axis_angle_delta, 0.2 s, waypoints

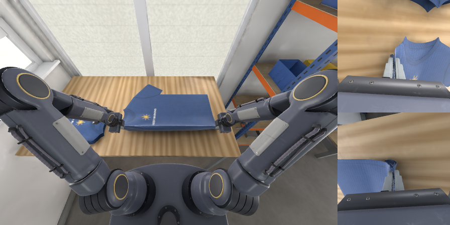R 415 -317 77, 26 0 -97, -97 0 -26, 4. L 415 305 75, 26 0 -97, 97 -1 26, 4. Base. Head 0 54. Camera 45 0 754, 58 0 -81, 0 -100 0

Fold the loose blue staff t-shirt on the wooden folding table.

right position: -1.4 0.0 -1.1; rotation: -0.33 0.94 0.03 0.7; gripper: 0.2
left position: -1.4 0.0 -1.1; rotation: -0.97 -0.22 0.12 0.3; gripper: 0.1
base: -0.1 0.0 0.0
head: -0.1 0.0
